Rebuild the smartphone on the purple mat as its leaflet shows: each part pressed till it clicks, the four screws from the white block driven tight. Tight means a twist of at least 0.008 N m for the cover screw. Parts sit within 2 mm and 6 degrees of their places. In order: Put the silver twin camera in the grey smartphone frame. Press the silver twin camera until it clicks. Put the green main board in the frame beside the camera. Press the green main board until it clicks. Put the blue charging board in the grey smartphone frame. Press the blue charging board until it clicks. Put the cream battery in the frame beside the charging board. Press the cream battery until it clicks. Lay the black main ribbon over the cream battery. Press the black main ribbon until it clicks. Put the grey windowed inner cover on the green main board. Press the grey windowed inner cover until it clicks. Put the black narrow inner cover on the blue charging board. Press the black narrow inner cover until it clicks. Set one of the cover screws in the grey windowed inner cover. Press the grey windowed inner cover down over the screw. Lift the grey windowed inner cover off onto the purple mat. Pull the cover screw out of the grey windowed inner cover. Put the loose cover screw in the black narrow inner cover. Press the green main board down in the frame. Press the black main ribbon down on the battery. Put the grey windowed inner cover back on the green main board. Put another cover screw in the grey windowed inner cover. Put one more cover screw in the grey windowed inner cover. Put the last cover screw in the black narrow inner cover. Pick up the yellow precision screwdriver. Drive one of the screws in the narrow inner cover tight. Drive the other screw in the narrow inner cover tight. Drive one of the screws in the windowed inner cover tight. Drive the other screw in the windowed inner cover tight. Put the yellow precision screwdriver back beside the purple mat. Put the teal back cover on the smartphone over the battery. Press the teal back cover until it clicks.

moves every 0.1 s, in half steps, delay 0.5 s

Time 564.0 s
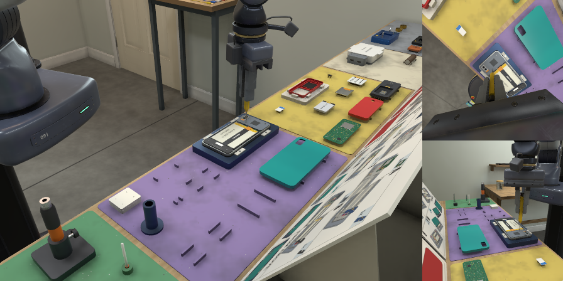C534 R519590432500600500550500413011e456476425

R500498500500386500500
R500498500500386500500
R499498498500386500500
R500498500500384500500
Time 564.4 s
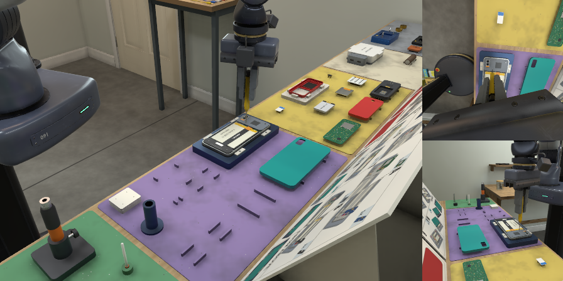C534 R519590431500600500598500480011e456476425

R500498500500386500500
R499500503500386500500
R499500503500386500500
R498498501498384501500
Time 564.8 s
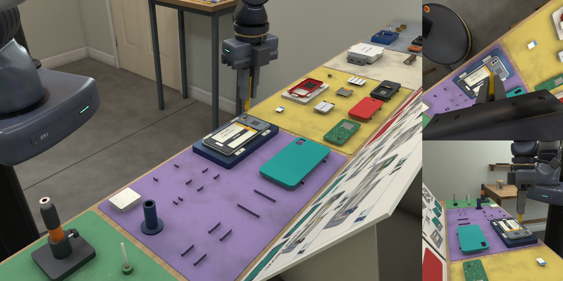C534 R520590432500600500578500562011e456476425

R498496501498384501500
R496498501500384500500
R496498501500384500500
R496498499500386500500
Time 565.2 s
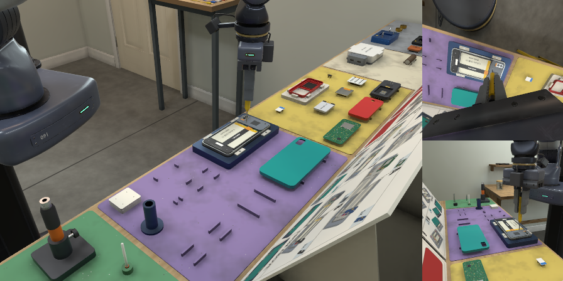C534 R520590432500600500501500600011e456476425

R496498499500386500500
R496498499500384500500
R496498499500384500500
R495498497500386500500
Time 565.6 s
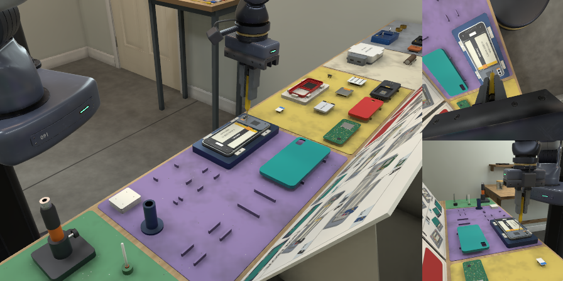C534 R520590432500600500424500564011e456476425

R495498497500384500500
R497498497500386500500
R497498497500392500500
R497498499500436500500
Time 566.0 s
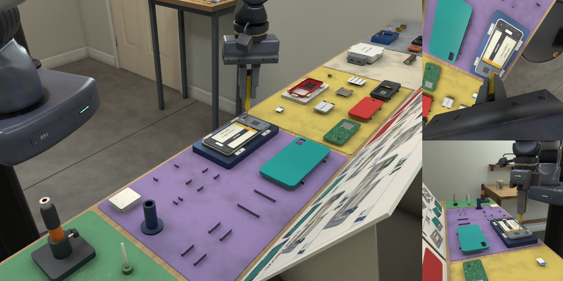C534 R520590433500600500402500482011e456476426

R497498499500478500500
hold
hold
R497502499
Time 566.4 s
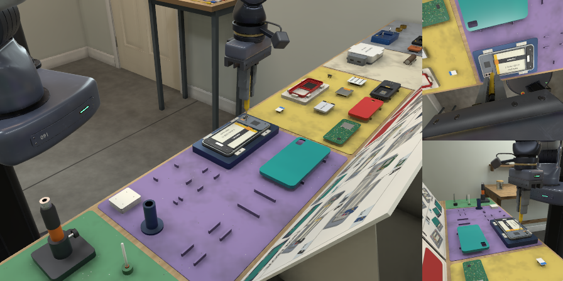C534 R519590432500600500452500412011e455476425

R497504499
hold
hold
R500500500500548500500
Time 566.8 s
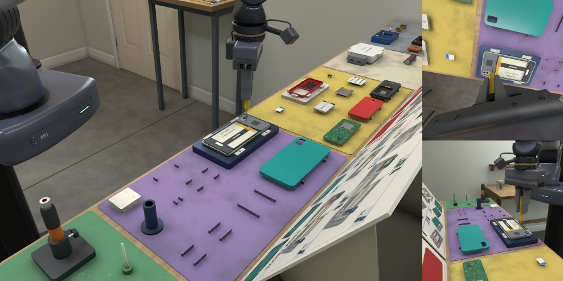C534 R519590432500600500479500402011e455476425

R500500500500596500500
R500500500500612500500
R500500500499614498500
R500500500499616498500
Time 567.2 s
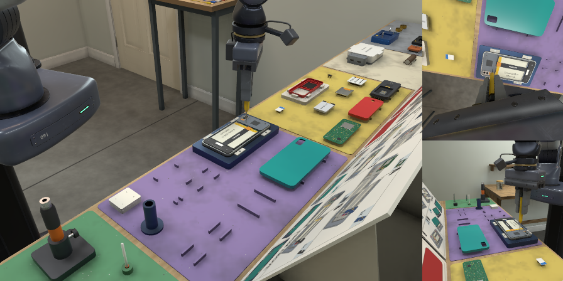C534 R519591432500600500479500402011e456476425

R500500500501616497500
R502500499502616499500
R501500497500616500500
R499500498500614500500
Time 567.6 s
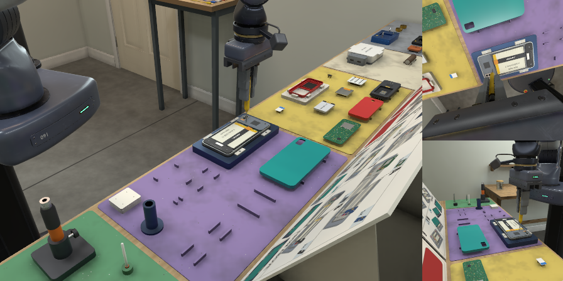C534 R519591432500600500429500430011e456476425

R499500498500614500500
R499500496500614500500
R499500496502616499500
R499500496501614497500
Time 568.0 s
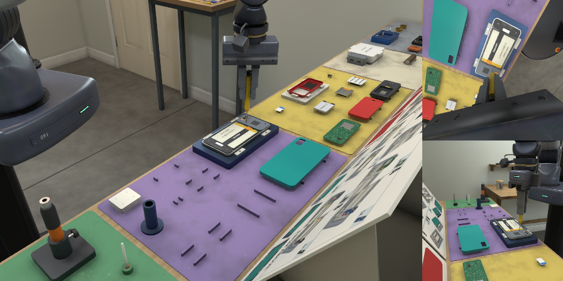C534 R520591433500600500401500511011e456476425

R497500497499614498500
R497500497500614500500
R497500497500616500500
R497500497502616499500
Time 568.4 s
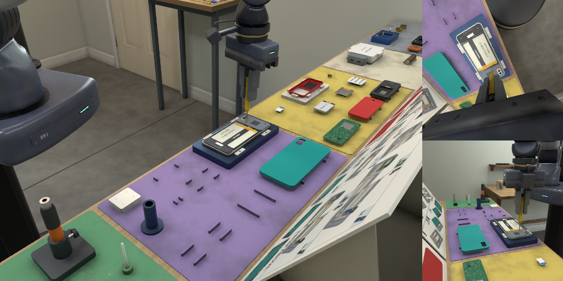C534 R520591432500600499445500584011e456477425

R497500499501612497500
R497500499499616498500
R496500499500614500500
R496500499500616500500
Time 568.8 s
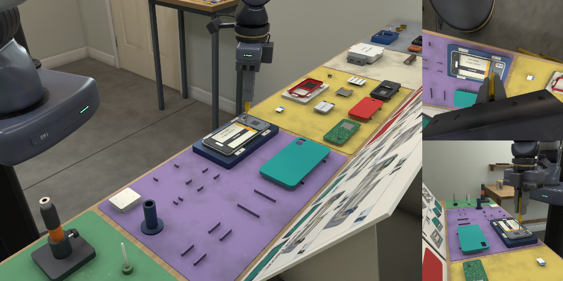C534 R520591432500600500528500596011e456477425

R496500499502614499500
R496500501501614497500
R496500501499614498500
R496500501500614500500
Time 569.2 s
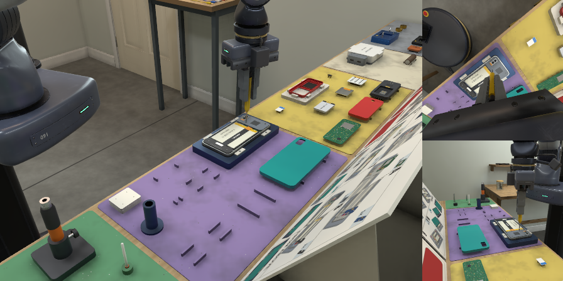C534 R520591431500600500592500539011e456476425

R498500501500606500500
R498500501500566500500
R498500501500522500500
hold
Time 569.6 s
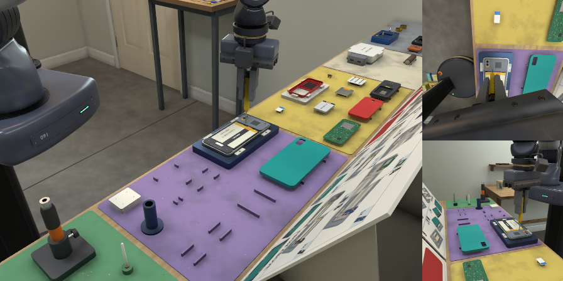C534 R519591431500600500588500453011e456476425

hold
hold
R499498498
R499496498502492499500
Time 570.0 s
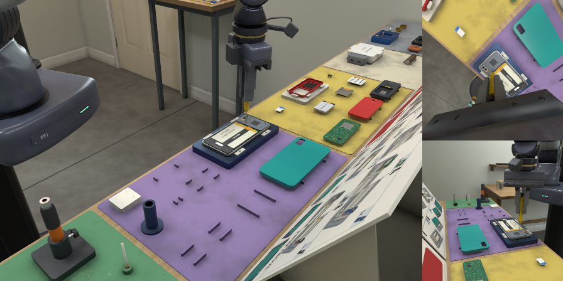C534 R519591432500600500536500407011e456476425

R499496498502452499500
R497496499500408500500
R499498496500390500500
R499498496500386500500
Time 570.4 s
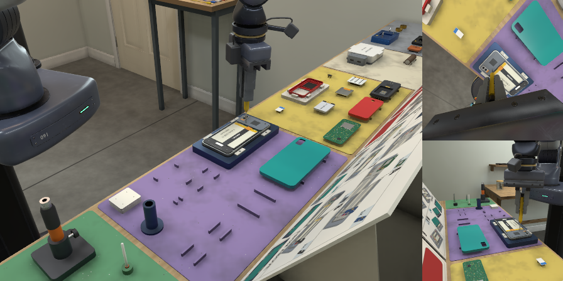C534 R519591432500600500535500406011e456476425

R499498498500386500500
R500498500500384500500
R502498499500384500500
R501498497500384500500
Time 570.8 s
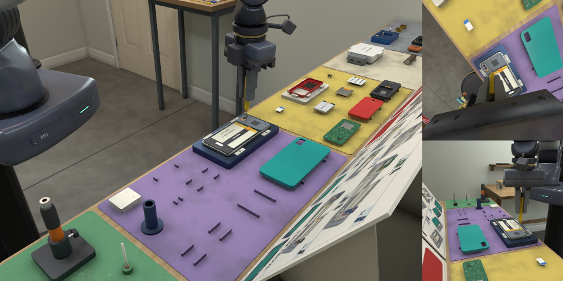C534 R519590432500600500566500424011e456476425

R499498498500384500500
R500498500500386500500
R498498501500386500500
R498498501500384500500
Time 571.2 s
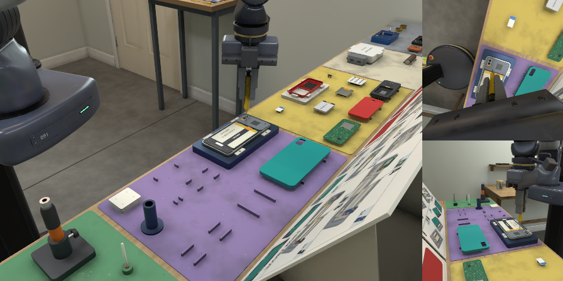C534 R519590432500600500600500502011e456476425

R498498501500386500500
R499498503500386500500
R498500501500384500500
R498500501500386500500
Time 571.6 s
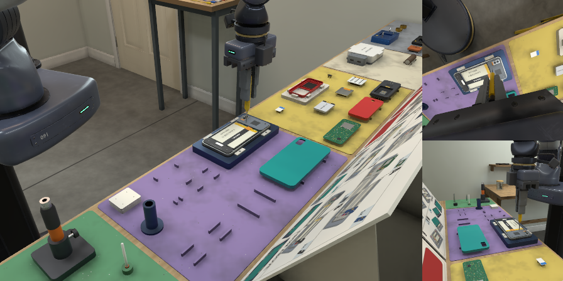C534 R520590432500600500562500578011e456476425

R496498501500386500500
R496498501498386501500
R496498499498386501500
R496498499500386500500
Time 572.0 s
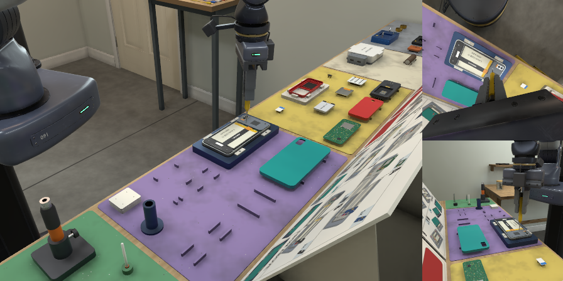C534 R520590432500600500479500598011e456476425

R496498499500384500500
R496498499500386500500
R496498499500386500500
R497498497500384500500
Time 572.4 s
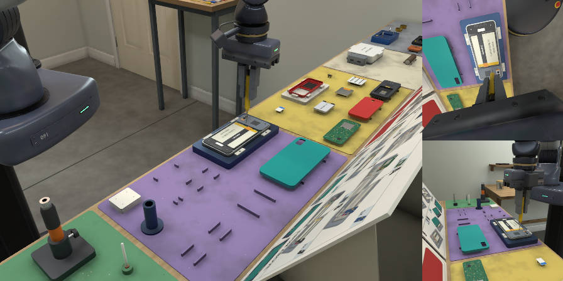C534 R520590432500600500411500546011e456476425

R497498497500386500500
R497498497500392500500
R497498497500434500500
R497498499500478500500
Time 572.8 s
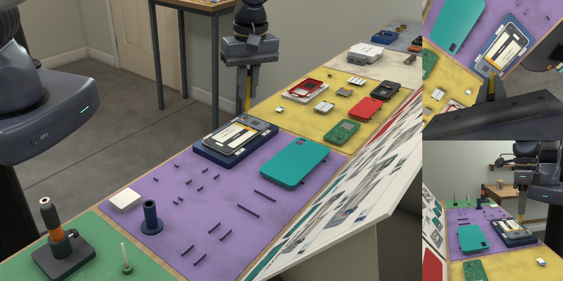C534 R519590433500600500408500462011e456476426

hold
hold
R497500499
R497502499
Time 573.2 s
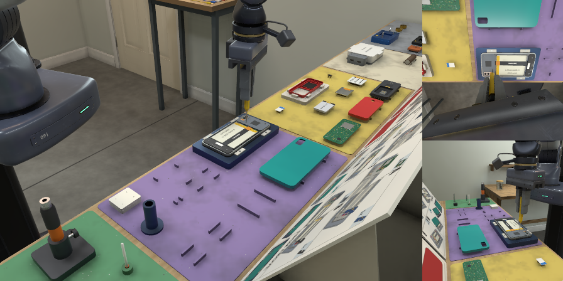C534 R519590432500600500469500405011e455476425

R497502499
hold
hold
R500500500500548500500
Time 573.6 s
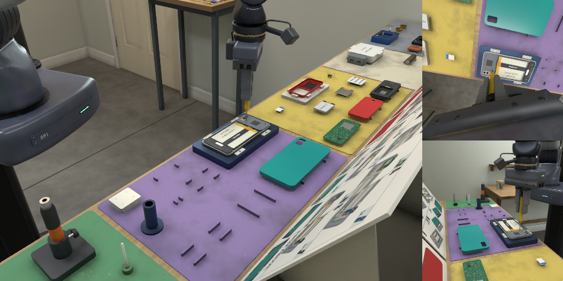C534 R519590432500600500479500402011e455476425

R500500500500596500500
R500500500500612500500
R500500500501614497500
R500500500499616498500
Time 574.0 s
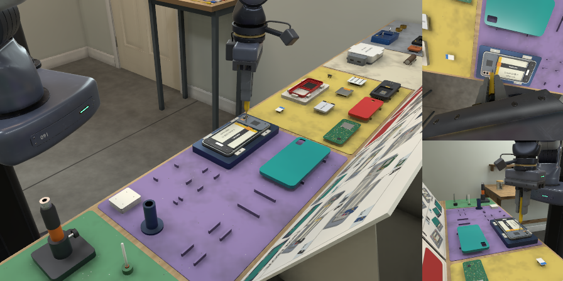C534 R519591432500600500479500402011e456476425

R500500500500614500500
R499500498502614499500
R499500498502616499500
R499500498500616500500
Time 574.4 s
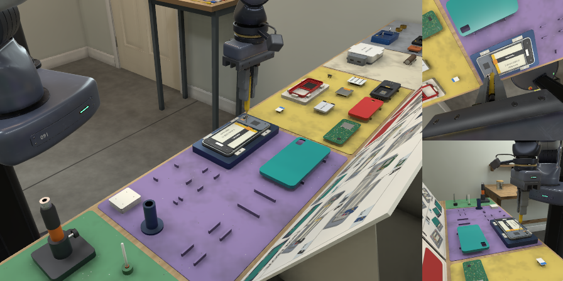C534 R519591432500600500421500438011e456476425

R499500498500614500500
R499500498500614500500
R499500496502616499500
R499500496502614499500
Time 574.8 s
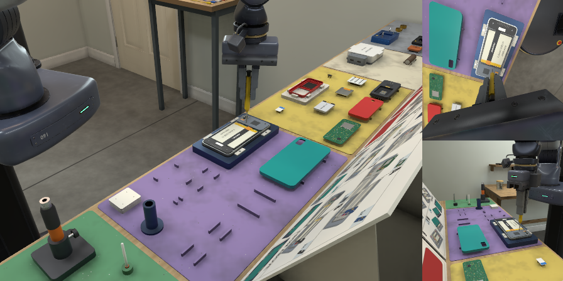C534 R520591432500600500402500522011e456476425

R499500496500614500500
R499500496500614500500
R497500497499616498500
R497500497499616498500
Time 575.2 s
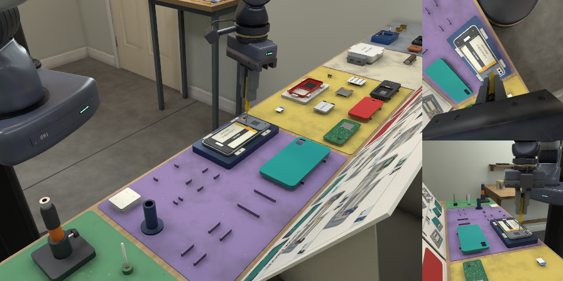C534 R520591432500600499454500589011e456477425

R497500499499614498500
R497500499499614498500
R497500499499616498500
R496500499501614497500
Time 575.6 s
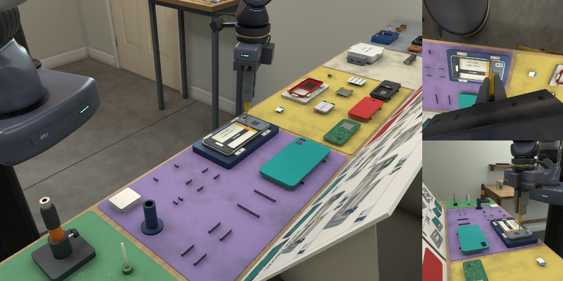C534 R520591432499600500540500592011e457477425

R496500499501616497500
R496500499500614500500
R498500501500616500500
R498500501500614500500
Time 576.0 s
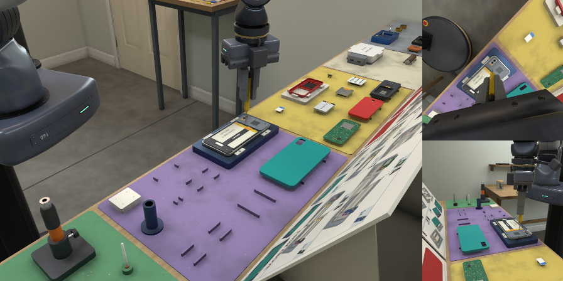C534 R519591431499600500596501528011e456476425

R498500501500606500500
R498500501499568498500
R498500501499524498500
hold
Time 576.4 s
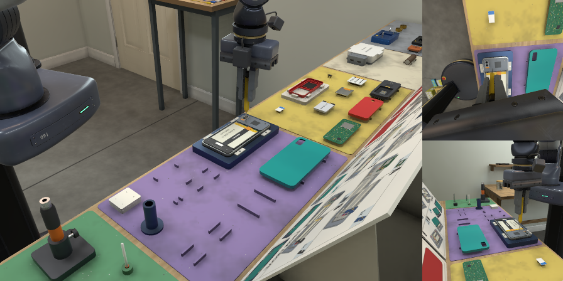C534 R519591432500600500583500444011e456476425

hold
hold
R497498499
R497496499500492500500
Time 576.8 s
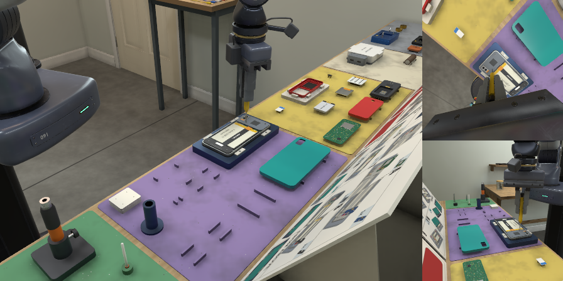C534 R519591432500600500534500406011e456476425

R499496498500450500500
R499496498500406500500
R499498496500388500500
R499498496500386500500
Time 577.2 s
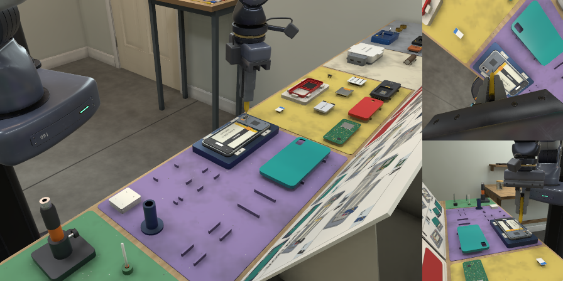C534 R519591432500600500534500406011e456476425

R501498497500386500500
R501498497501386502500
R499498498501386502500
R499498498502386499500
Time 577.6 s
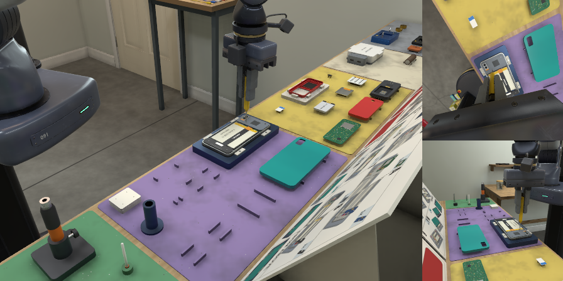C534 R519590432500600500574500432011e456476425

R500498500500384500500
R500498500500384500500
R501500502500384500500
R500500500500384500500
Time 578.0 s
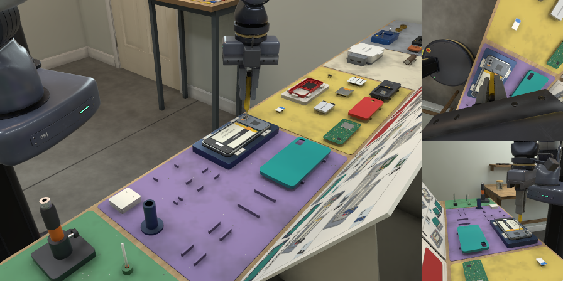C534 R520590431499600500599501513011e456476425

R498498501500386500500
R498498501500386500500
R498498501500386500500
R496498501500386500500
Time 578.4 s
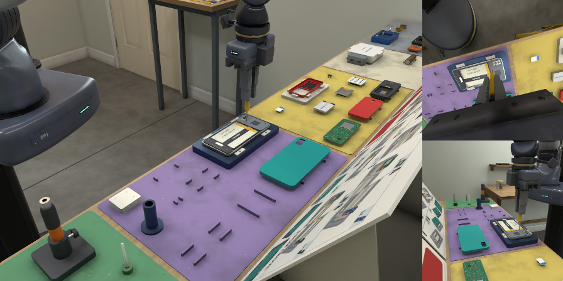C534 R520590432500600500553500585011e456476425

R496498501500386500500
R496498501500384500500
R496498501500386500500
R496498499500384500500
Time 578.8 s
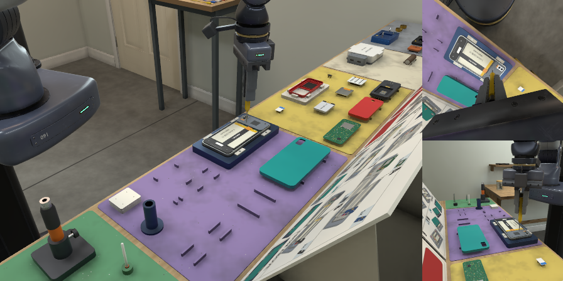C534 R520590432500600500468500595011e456476425

R496498499500384500500
R496498499500384500500
R496498499500384500500
R495498497500386500500
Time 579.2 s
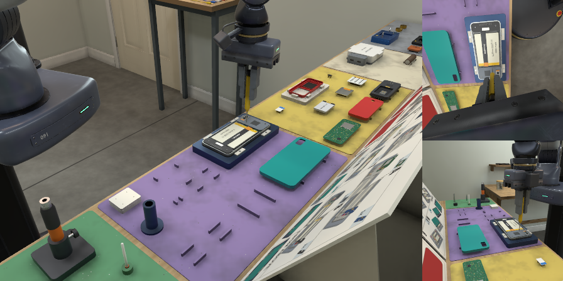C534 R520590432500600500407500536011e456476425

R497498497500384500500
R497498497500394500500
R497498497500434500500
R497498499502478499500
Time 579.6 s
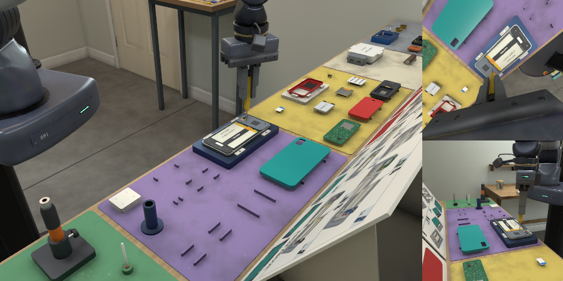C534 R519590433500600500413500451011e456476425

hold
R497498499500500500500
hold
hold
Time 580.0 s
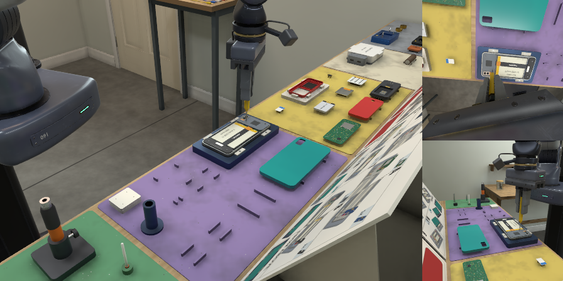C534 R519590432500600500475500403011e456476425

hold
hold
R497502499
R497504499
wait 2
R499502498500548500500
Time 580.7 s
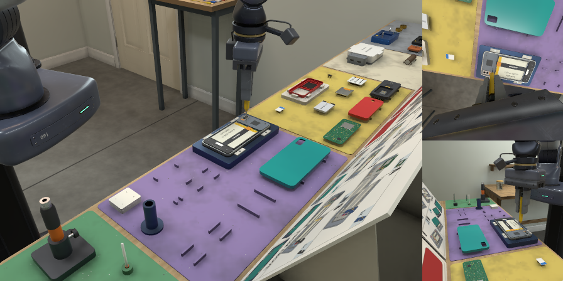C534 R519590432500600500479500402011e455476425

R500502500500596500500
R500502500499614498500
R500502500499616498500
R500502500500614500500
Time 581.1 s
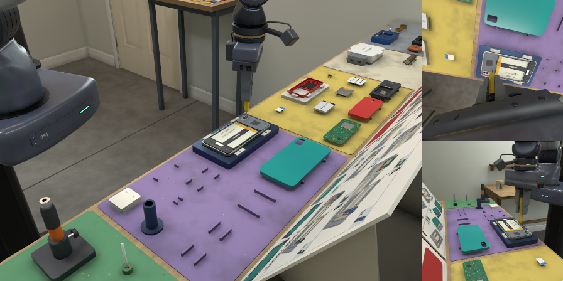C534 R519591432500600500479500402011e456476425

R501502497500614500500
R501502497500618500500
R501502497500618500500
R499502498500616500500
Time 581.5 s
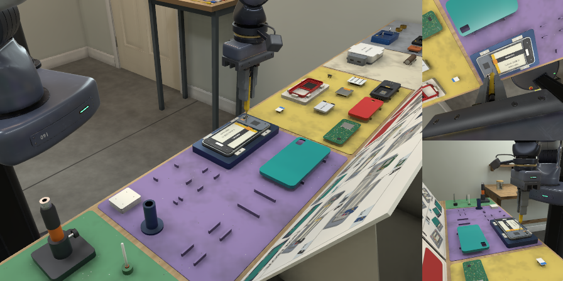C534 R519591433500600500421500438011e456476425

R499502496499618498500
R499502496499616498500
R499502496500616500500
R499502496500616500500
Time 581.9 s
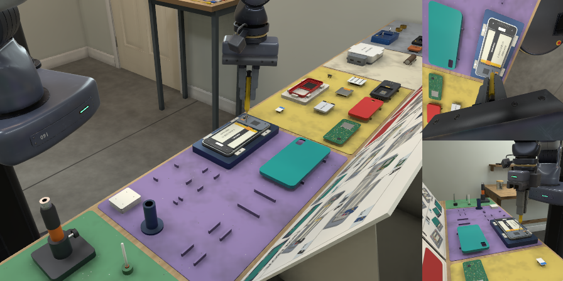C534 R520591432500600500402500520011e456476425

R499502496500614500500
R497502497500616500500
R497502497500618500500
R495502497499616498500
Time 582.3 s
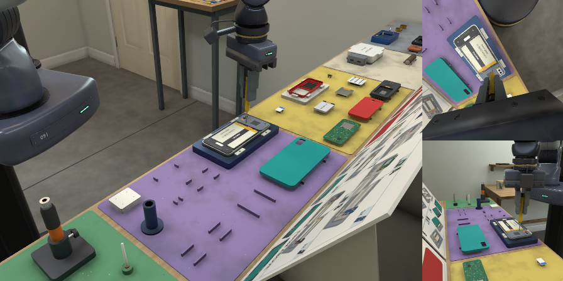C534 R520591432500600500454500589011e456477425

R495502497499616498500
R495502497502614499500
R495502497502616499500
R496502499500616500500
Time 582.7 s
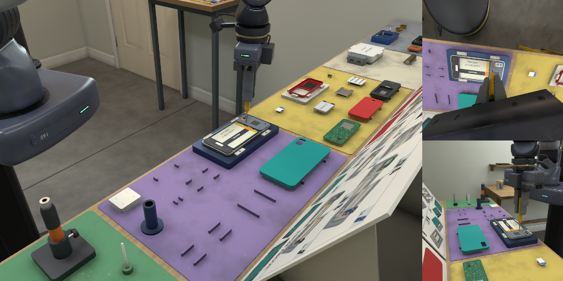C534 R520591432499600500539501592011e457477425

R496502499500616500500
R496502501500616500500
R496502501500614500500
R496502501500616500500
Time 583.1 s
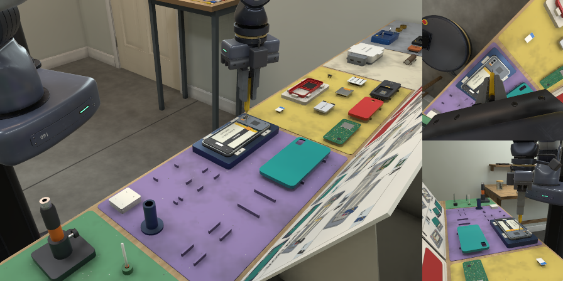C534 R520591431500600500596500529011e456476425

R496502501500606500500
R496502501500566500500
R497502499500524500500
R497502499
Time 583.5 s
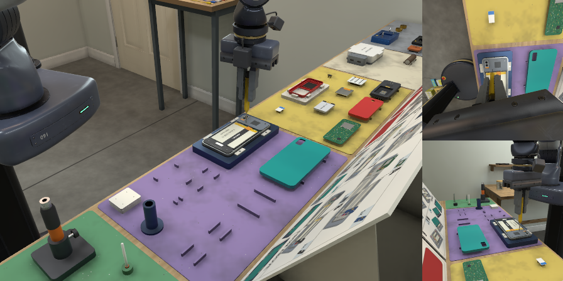C534 R519591431500600500583500444011e456476425

hold
hold
R497498499
R497496499500490500500
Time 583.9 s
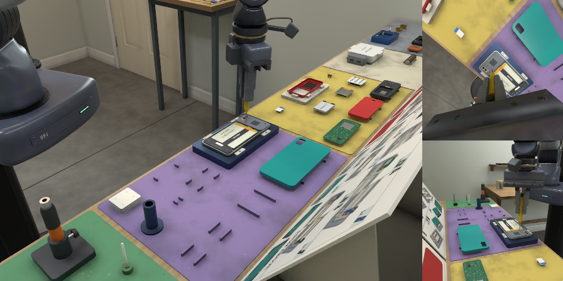C534 R519591432500600500535500406011e456476425

R499496498500450500500
R499496498500408500500
R499498496500390500500
R499498496500384500500
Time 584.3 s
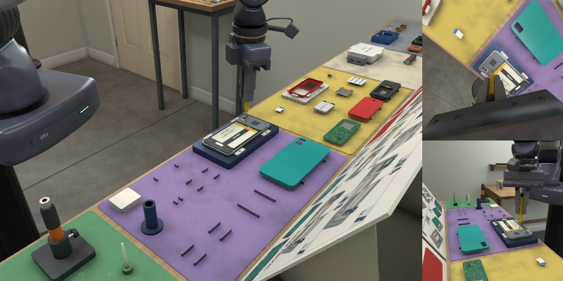C534 R519591432500600500534500406011e456476425

R499498498502384499500
R501498497502386499500
R501498497500386500500
R500498500500386500500
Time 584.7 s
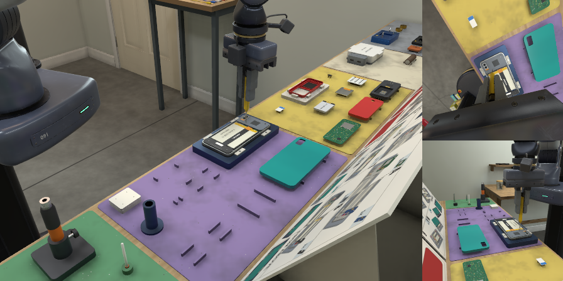C534 R519590432500600500573500432011e456476425

R501498502500384500500
R500498500500384500500
R498498501500384500500
R498498501500384500500
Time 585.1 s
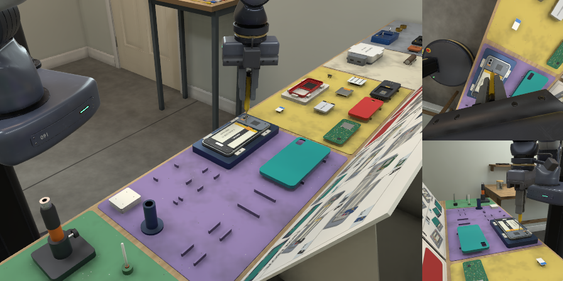C534 R519590431500600500599500513011e456476425

R498498501500386500500
R498500501500394500500
R498500501500434500500
R499498498500478500500
